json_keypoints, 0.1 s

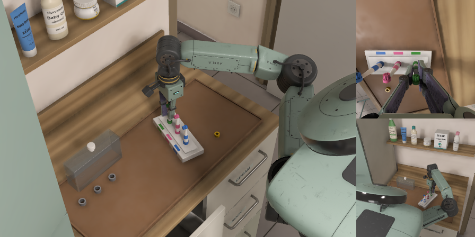R 708 -87 86, 1 0 -100, 95 -32 1, 10. Base. Camera -41 720 1260, 45 -51 -74, -75 -66 0
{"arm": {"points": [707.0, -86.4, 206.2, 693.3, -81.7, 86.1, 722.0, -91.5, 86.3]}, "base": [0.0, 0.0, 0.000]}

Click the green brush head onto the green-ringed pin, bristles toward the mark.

{"arm": {"points": [708.6, -86.2, 192.2, 699.0, -82.9, 72.2, 718.0, -89.4, 72.2]}, "base": [-0.1, -0.1, 0.000]}
